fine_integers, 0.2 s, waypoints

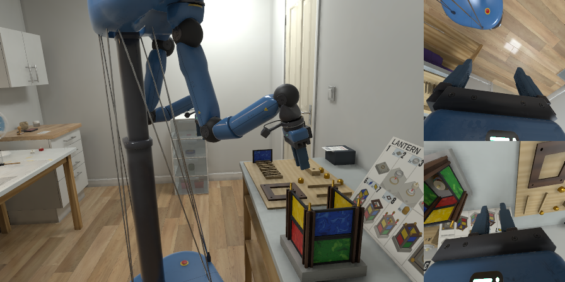R 323 -578 211, 25 -7 -97, 29 96 1, 26. L 271 244 148, 0 0 -100, 0 100 0, 94. Base. Camera -248 -1283 512, 34 91 -24, 93 -36 -5
32302,-57842,21142,4260,28521,-434,2590,27093,24386,14812,72,31407,-1,9400,0,0,0

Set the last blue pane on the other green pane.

34185,-52693,20462,4118,28496,-402,2590,27086,24426,14823,68,31316,-7,9400,6,-1,2
